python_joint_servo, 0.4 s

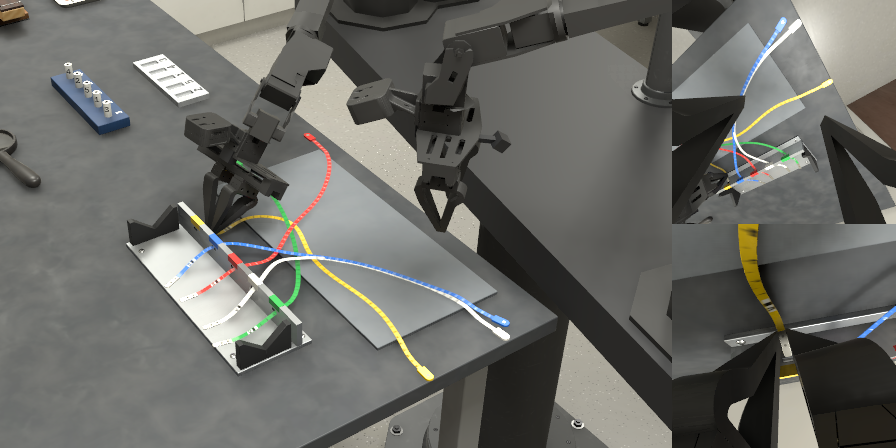R joints 51 61 46 -29 43 49, 540 21 22, 58 20 -79, -32 95 0, 6. L joints 32 -2 112 0 70 -6, 343 295 179, 1 -1 -100, 62 79 0, 65. Camera 842 1137 859, -32 -74 -59, -92 39 1
right.servo_j([0.894, 1.068, 0.807, -0.500, 0.752, 0.847])
right.gripper.move(0.006)
left.servo_j([0.555, -0.040, 1.950, -0.003, 1.218, -0.109])
left.gripper.move(0.065)

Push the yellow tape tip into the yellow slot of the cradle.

right.servo_j([0.893, 1.076, 0.784, -0.496, 0.764, 0.839])
right.gripper.move(0.005)
